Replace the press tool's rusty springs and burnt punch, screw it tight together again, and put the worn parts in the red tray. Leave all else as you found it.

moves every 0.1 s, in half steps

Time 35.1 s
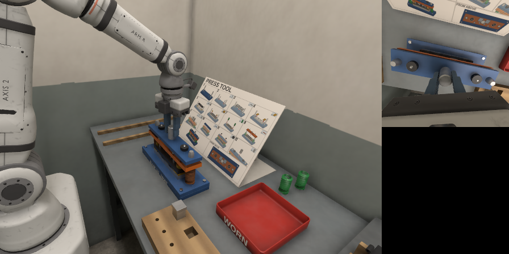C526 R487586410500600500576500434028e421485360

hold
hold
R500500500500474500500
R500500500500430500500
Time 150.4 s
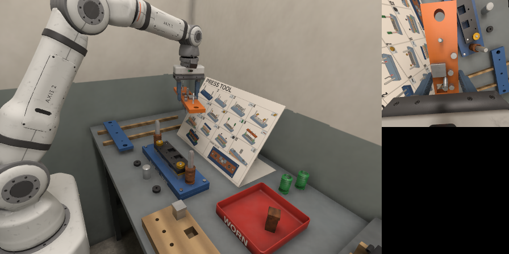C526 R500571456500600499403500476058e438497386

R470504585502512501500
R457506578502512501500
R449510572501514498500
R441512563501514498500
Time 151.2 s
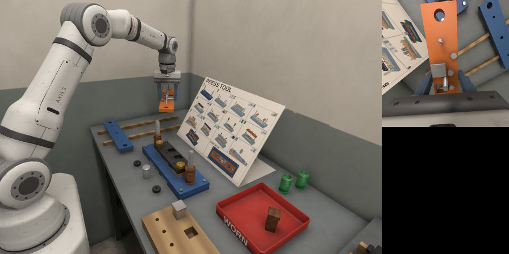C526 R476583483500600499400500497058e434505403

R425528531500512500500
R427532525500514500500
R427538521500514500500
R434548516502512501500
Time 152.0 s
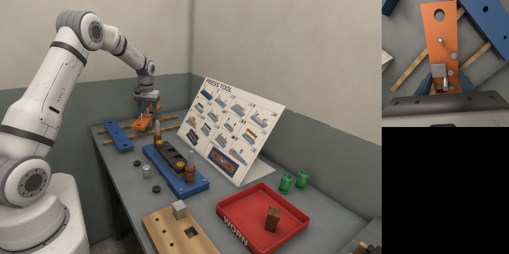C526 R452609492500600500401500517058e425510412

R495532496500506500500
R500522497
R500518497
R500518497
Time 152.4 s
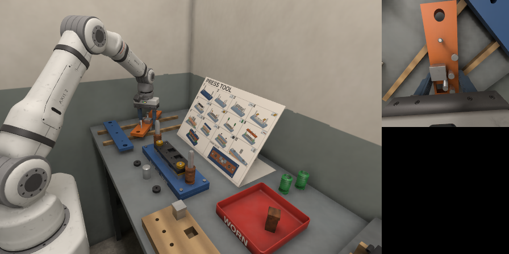C526 R452616492500600500402500519058e426512414

R500512497
R500502497
hold
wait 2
R500510497499500502516
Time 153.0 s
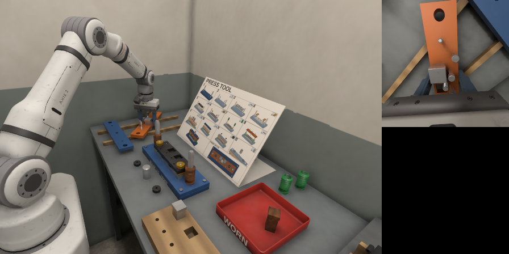C526 R452618492500600500402500519058e426513415

hold
hold
R500508497
hold
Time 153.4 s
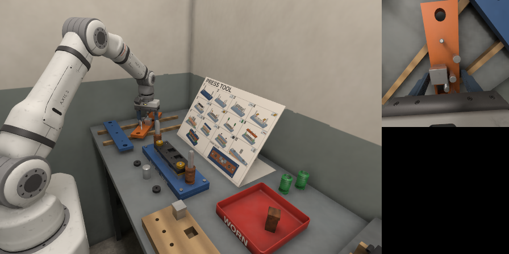C526 R453618491500600500402500519074e426514416

hold
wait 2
R496488499
R497466498498498499472
R501438496500490500500
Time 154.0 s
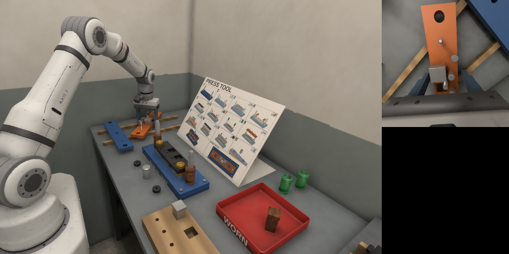C526 R452615491500600500402500518074e426512414

R504420491500482500500
R508408479500478500500
R512406464500474500500
R520416443500472500500
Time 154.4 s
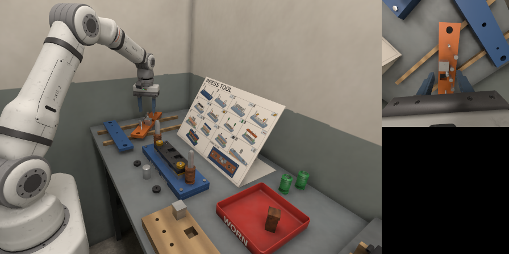C526 R454597487500600500400500503046e424505406

R525430429500472500500
R530448415498474499500
R532460409498474499500
R533474405500474500500
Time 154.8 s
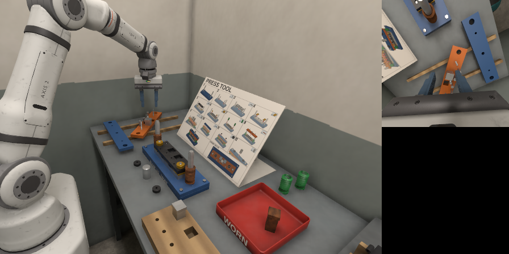C526 R460585470500600500402500483046e423495391

R534482401500474500500
R535490399498474499500
R535494402498472499500
R533506408498472499500
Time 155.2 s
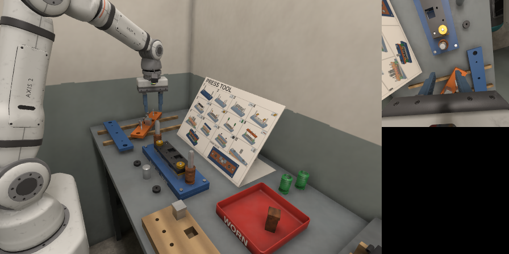C526 R467583449500600500407500463046e421489376

R529518417498474499500
R519536444498478499500
R510550473500484500500
R503562492
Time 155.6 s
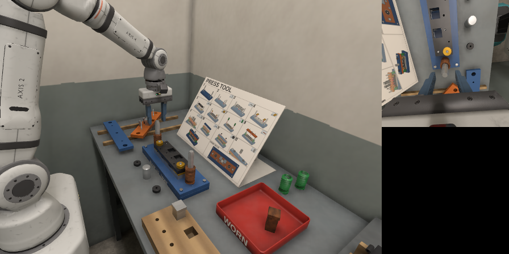C526 R471590436500600500414500449046e422487371

R501566498
R498562499
R500556500
R500540500
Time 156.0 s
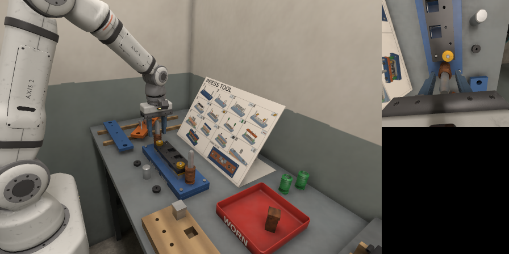C526 R471603436500600500415500448046e426490377

R500526500
hold
hold
hold
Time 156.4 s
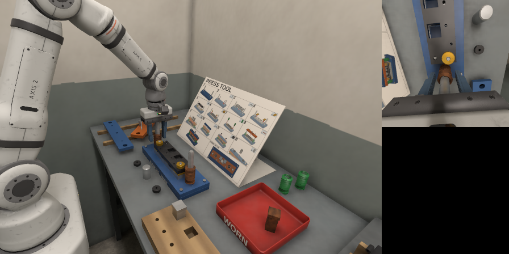C526 R471606436500600500414500448046e427491378

R500500500500500500460
R500500500500498500460
R500500500500498500460
R500498500500500500460
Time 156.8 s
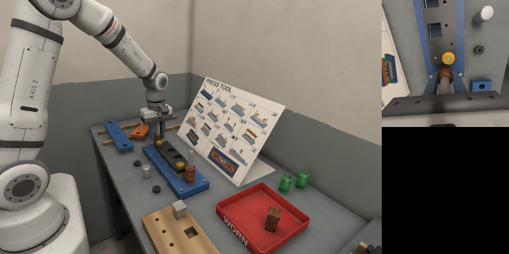C526 R471606436500600500415500447030e427491378

hold
hold
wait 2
R500480500
R500460500
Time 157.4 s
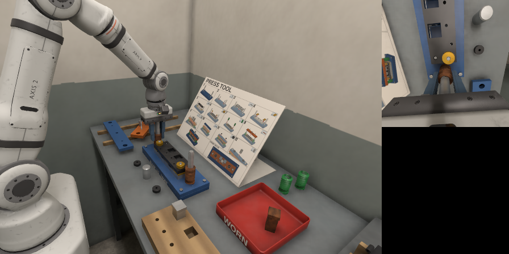C526 R471605436500600500415500448030e427490378

R498442499
R498432499
R500426500
R500424500
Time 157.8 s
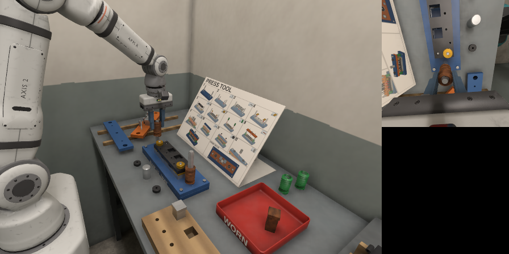C526 R471591436500600500415500448030e422488372

R500426500
R500428500
R506434495
R519440484
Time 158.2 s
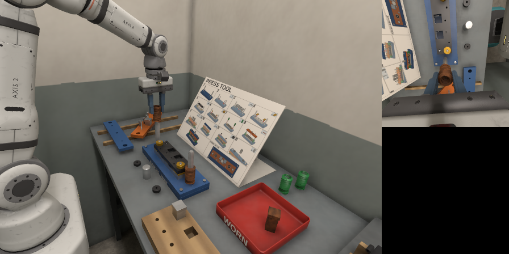C526 R472576436500600500415500448030e419486367

R543454465
R566470444
R580484432
R584492430
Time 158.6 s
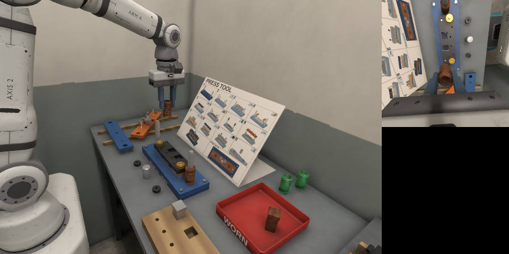C526 R484569425500600501415500448030e420485363

R584498430
R585502429
R585504429
R585506429
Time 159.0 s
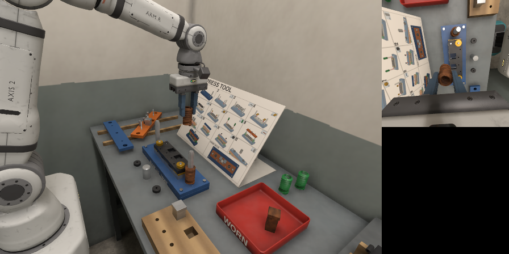C526 R502569410499600500415500448030e427487362

R585508429
R585510429
R585512429
R584514430
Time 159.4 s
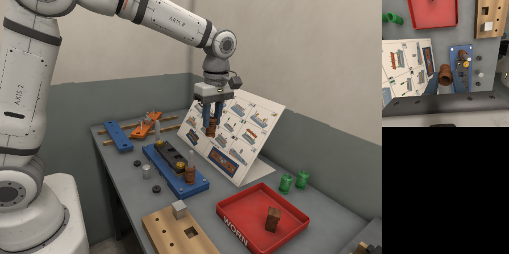C526 R520571395499600500415500448030e437490361

R581520431
R581524431
R580532432
R579540434
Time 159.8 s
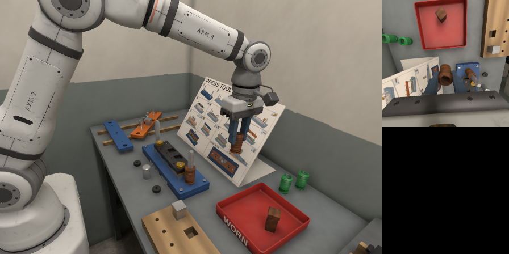C526 R535575382499600500415500448030e451495359

R574550437
R567560443
R558574451
R548584458
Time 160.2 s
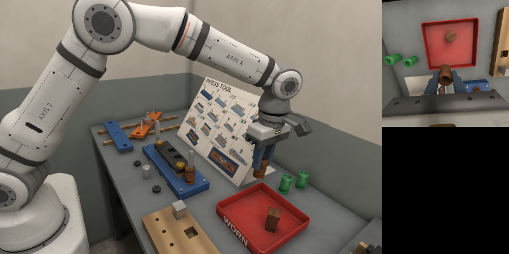C526 R552589368499600500415499448030e465504356

R533588472500500497500
R517584483
R508568493498500499500
R502552497
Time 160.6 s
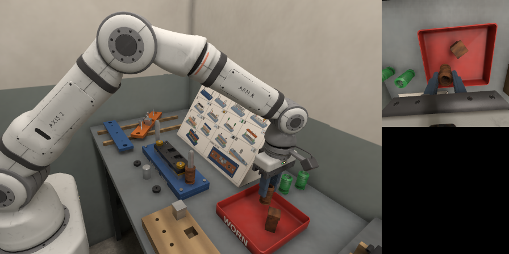C526 R557607364500600500415500448030e473511355

R499536502
R497524500
R500510500
R500504500
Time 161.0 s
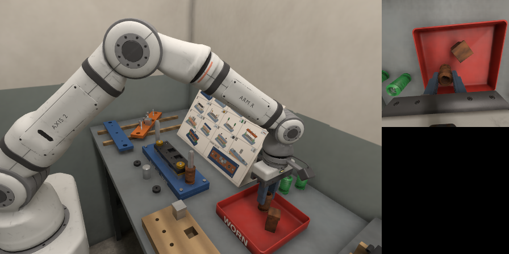C526 R557612364500600500415500448030e474513355

hold
hold
R500504500500500500513
hold
hold
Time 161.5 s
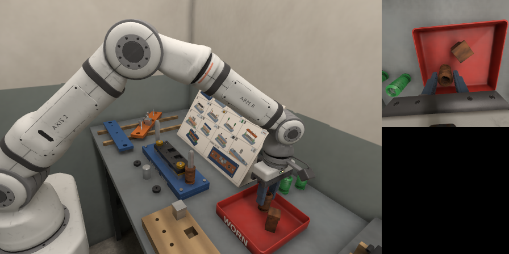C526 R557613364500600500415500448041e475513355

hold
hold
hold
R500482500
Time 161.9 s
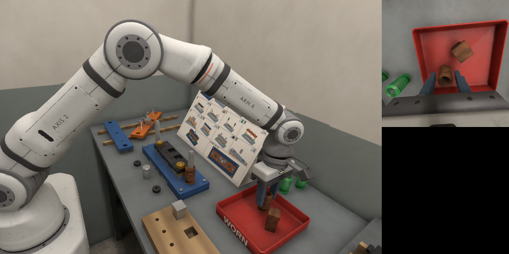C526 R557613364500600500415500448043e475513355

R500464500500500500503
R497442500
R493430502
R480418507
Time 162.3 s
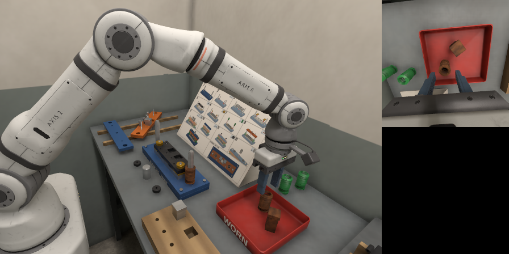C526 R556602364500600500415500448046e471509355

R462414514
R441424523
R423440530
R413458533
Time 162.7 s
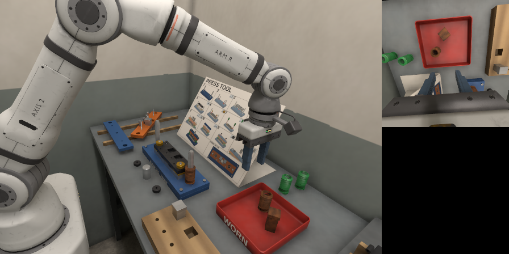C526 R542585369500600500415500448046e458499355

R408472534
R405482534
R404488536
R404496536
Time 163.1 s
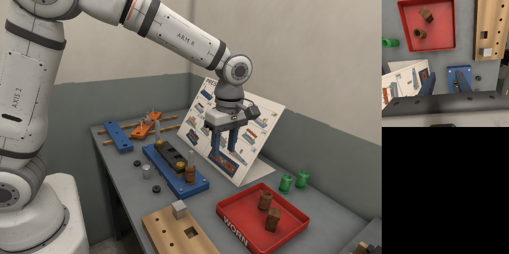C526 R522582377500600500415500448046e441490356

R404502536
R411512533
R424522529
R451540519
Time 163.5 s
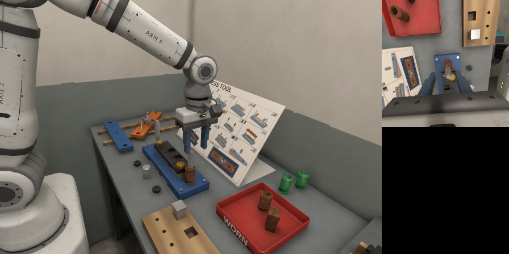C526 R505585383501600500415500448046e427486355

R478554509
R493564502
R498566499
R500560500
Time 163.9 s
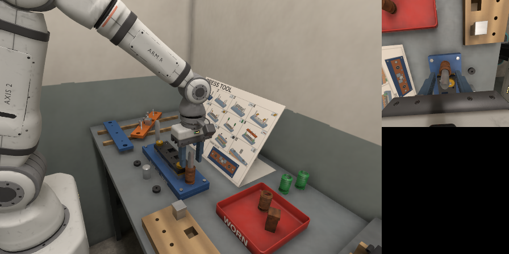C526 R503599384500600500415500448046e431487357

R500552500
R500538500
R500524500
R501510498
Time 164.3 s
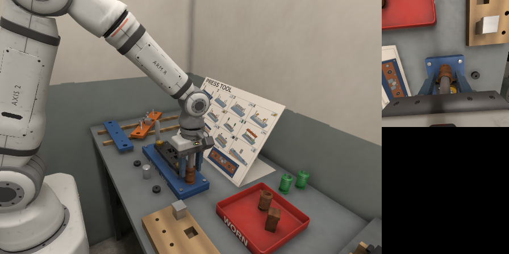C526 R503606384500600500415500448046e436489359

hold
R500500500
R500500500500500500460
R500500500500500500460
R500498500500500500460
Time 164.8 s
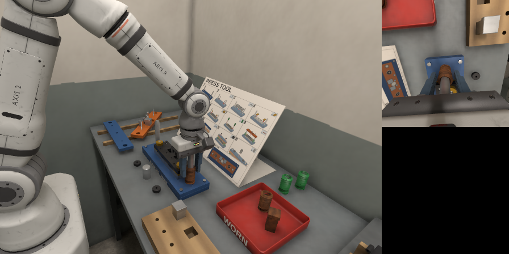C526 R503606384500600500415500448037e436489359

R500498500500500500464
hold
hold
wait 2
R500482500
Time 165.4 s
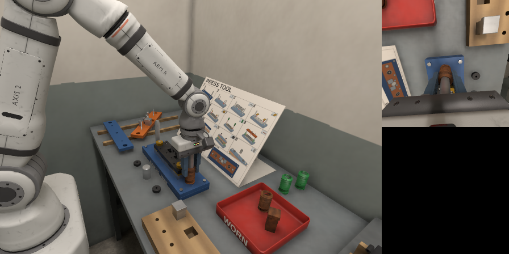C526 R503606384500600500415500448030e436489359

R500460500
R500440500
R500430500
R500426500
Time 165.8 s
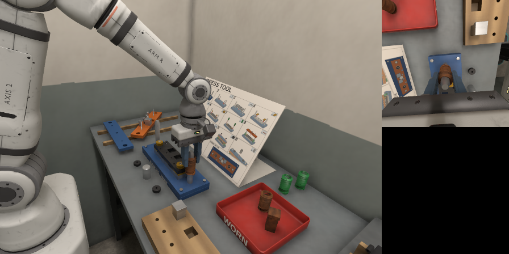C526 R503595384500600500415500448030e430487357

R499426502
R500426500
R501428498
R506436495
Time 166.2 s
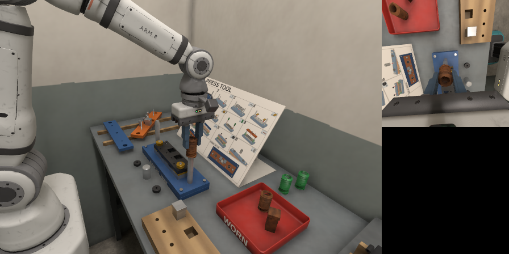C526 R503580384500600500415500448030e423485354

R517444487
R541462468
R564482450
R581502438
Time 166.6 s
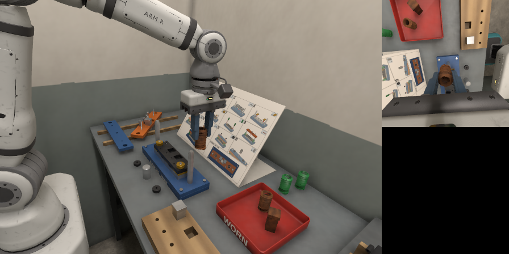C526 R511571378500600500415500448030e426485353

R585514436
R585524436
R581536438
R574554443
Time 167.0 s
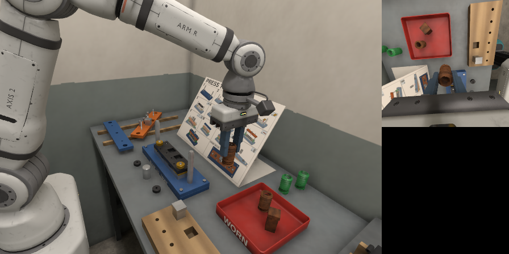C526 R529576364499600500415499448030e442490352

R564572450
R547588463
R535596473
R522594484
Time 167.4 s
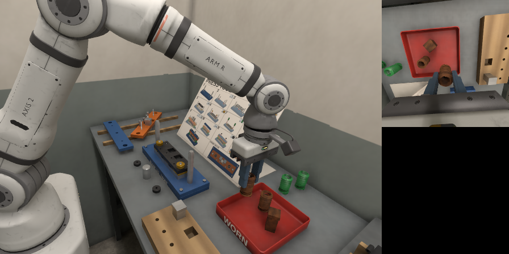C526 R540594356499600500415500448030e456498350

R512588491
R502570497
R500550500
R497536500
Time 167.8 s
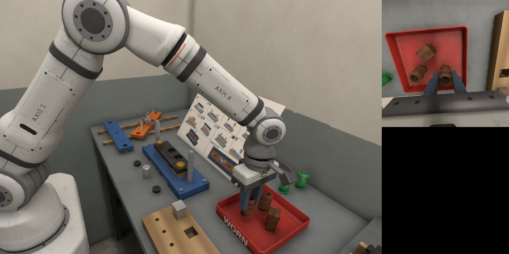C526 R542608354500600500415500448030e463502350

R499524502
R500512500
hold
hold
R500504500500500500513
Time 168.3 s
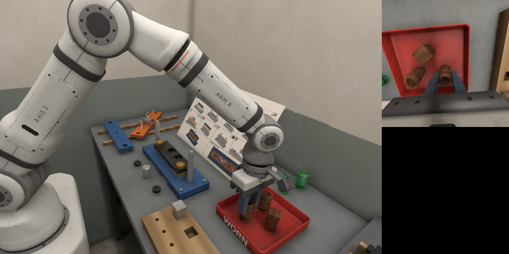C526 R541612355500600500415500448030e464503350

hold
hold
hold
hold
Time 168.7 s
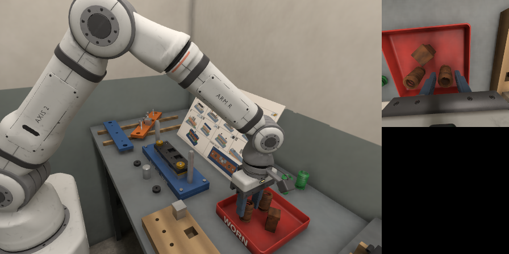C526 R541613355500600500415500448043e464504350

hold
hold
hold
R500484500
R500468500500500500507
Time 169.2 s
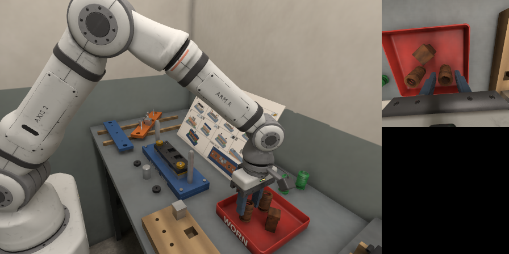C526 R542611355500600500415500448043e464503350

R502452501501506498500
R505448504502512501500
R518452513503522502500
R531462523506530502500
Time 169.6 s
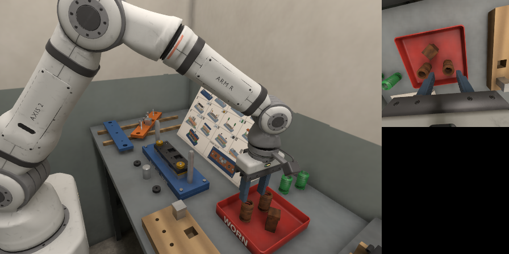C526 R544601356499600502409500458050e461501350

R541474528506534502500
R547480530506536502500
R551488532508536503500
R551492532509534502500
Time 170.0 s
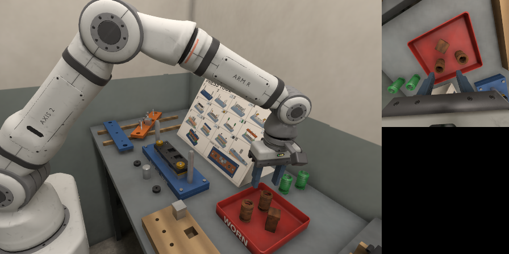C526 R554597363498600507401500483050e467506352

R551494532507534500500
R549494534506536499500
R549496534507536500500
R551498532507534500500
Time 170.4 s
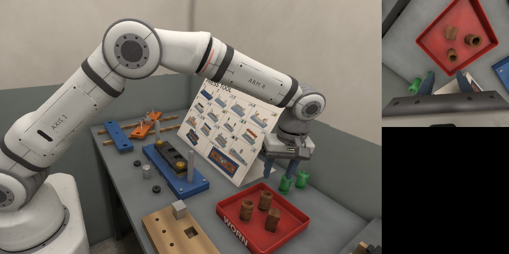C526 R565596370501599512400500509050e474513354

R552500534507534498500
R552500534507534498500
R551500532507536498500
R552502531507536498500
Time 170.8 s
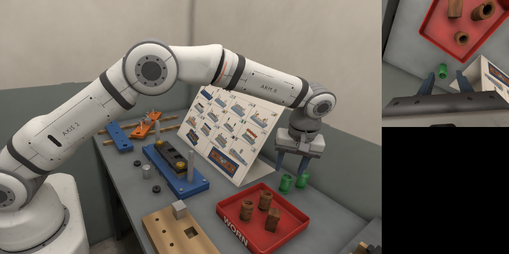C526 R576596377506599515406500535050e481521357

R552504534507534498500
R552504534508534496500
R552508531506536495500
R550510530505536496500
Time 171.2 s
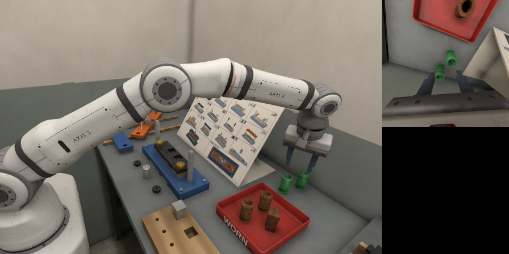C526 R587597384512598517419500558050e488530360

R550516530505534496500
R547522527506534495500
R535524521505534494500
R522524511505532494500
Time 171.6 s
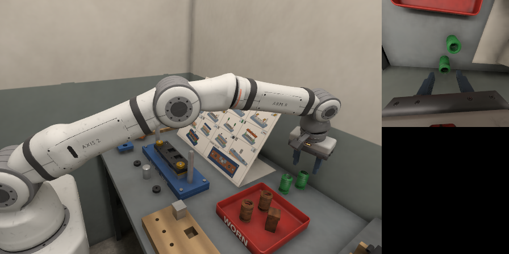C526 R596602389520597517436500576050e493541363

R509516504504520495500
R503506500501508498500
R500498500
hold
R500500500
